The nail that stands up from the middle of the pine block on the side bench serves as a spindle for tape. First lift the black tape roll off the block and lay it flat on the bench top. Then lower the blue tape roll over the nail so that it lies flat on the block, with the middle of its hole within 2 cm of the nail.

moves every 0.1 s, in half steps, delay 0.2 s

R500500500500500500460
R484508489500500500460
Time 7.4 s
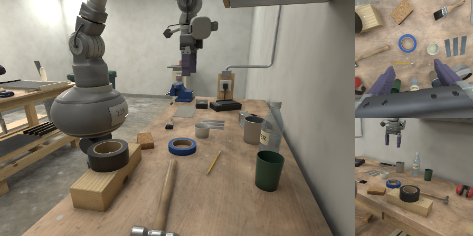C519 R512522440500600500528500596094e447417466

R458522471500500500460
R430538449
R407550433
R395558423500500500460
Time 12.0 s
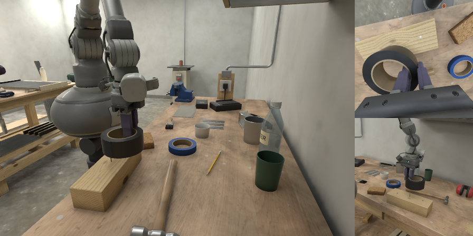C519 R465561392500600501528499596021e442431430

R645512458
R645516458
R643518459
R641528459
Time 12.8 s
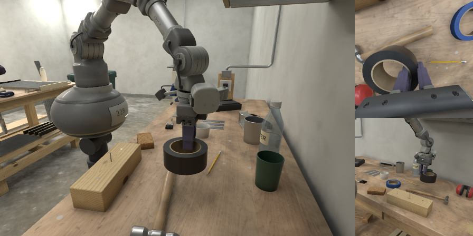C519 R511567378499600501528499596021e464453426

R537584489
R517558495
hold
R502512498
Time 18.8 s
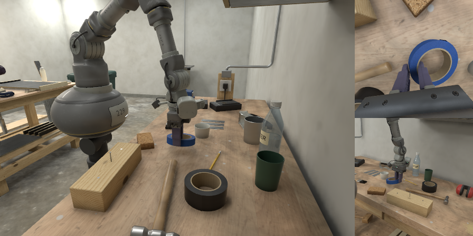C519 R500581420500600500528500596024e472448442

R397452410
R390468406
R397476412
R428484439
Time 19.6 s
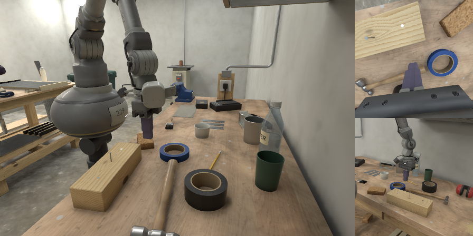C519 R476568400500600500528500596000e450435431

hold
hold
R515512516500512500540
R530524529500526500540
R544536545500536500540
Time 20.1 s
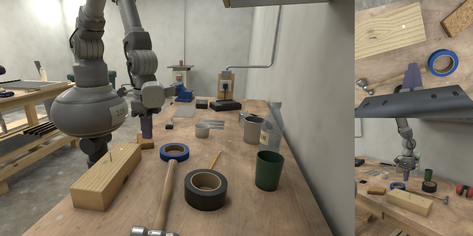C519 R476568399500600500528500596000e450435431

R551542550500542500540
R551548550500544500540
R549552548500544500525
R544554541498540500500
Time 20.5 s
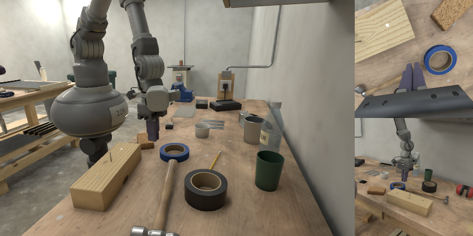C519 R481572404500600500542500591017e456438433

R534550533498536500500
R520536521
R510520510500514498500
hold
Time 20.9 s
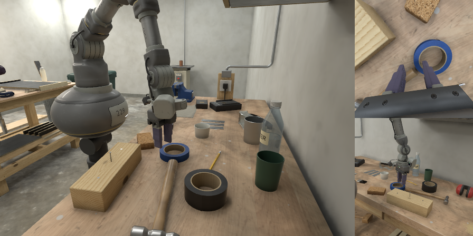C519 R488580411499600500561500579042e465444437

hold
hold
R500526500
R500552498
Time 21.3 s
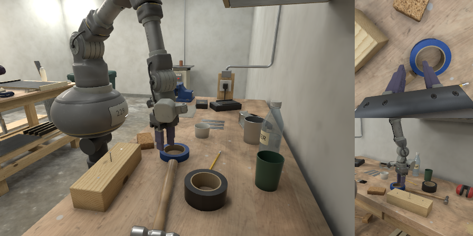C519 R490583412500600500566500575042e467446437

R500568498
R500564498
R498544500
R498524500
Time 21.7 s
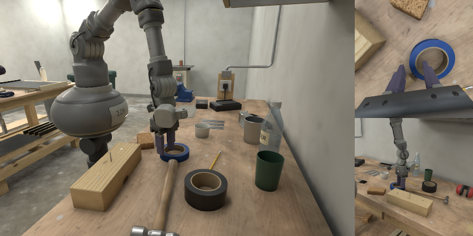C519 R490589412500600500566500575042e469451434

hold
R500502500500500500460
R500500500500500500460
R500500500500500500460
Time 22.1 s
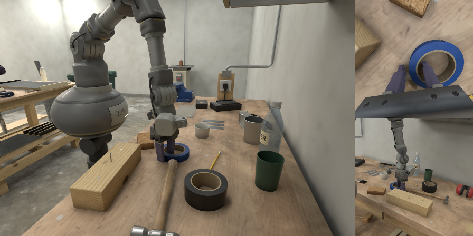C519 R490594412500600500566500575042e471455432

R500500500500500500460
hold
hold
hold
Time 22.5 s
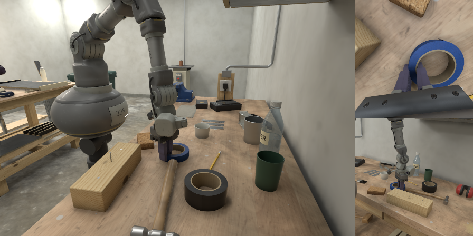C519 R490594412500600500566500575018e471456432

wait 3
R498474500
R498446498
R491408494
R481384487
R460378470
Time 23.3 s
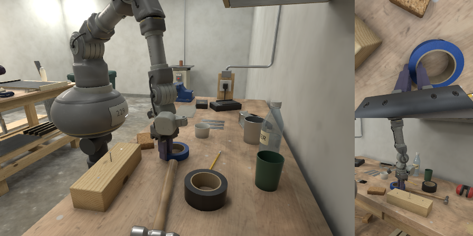C519 R490592412500600500566500575018e470453433

R439388454
R414416438
R397442423
R387462414
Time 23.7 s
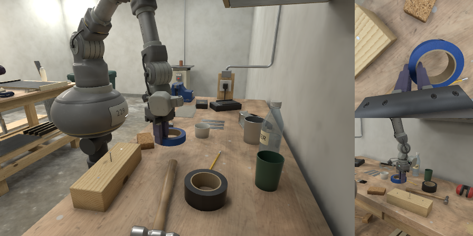C519 R485574408500600500566500575018e461439437

R383472411
R381476411
R381480411
R385484413
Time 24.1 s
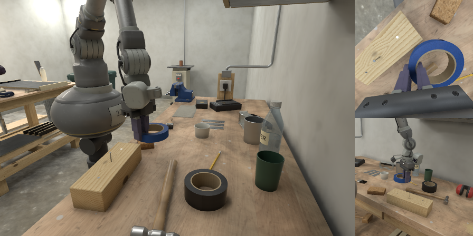C519 R469567396500600500566500575018e448434431

R392492417
R408504429
R426514446
R453516466
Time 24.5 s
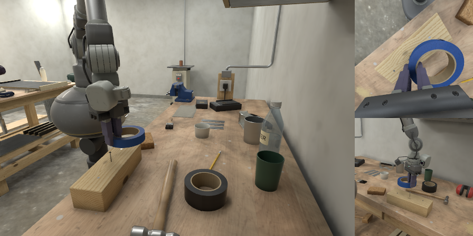C519 R452564383500600500566500575018e436433423

hold
hold
hold
hold
